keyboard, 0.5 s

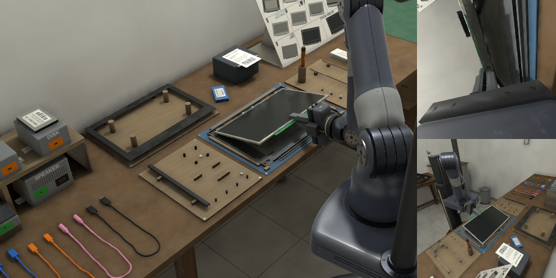R 185 955 1331, -68 24 70, 17 97 -18, 5. Camera 1816, -4 60 80, 100 7 0

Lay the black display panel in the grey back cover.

> a2 f4 w2 z24
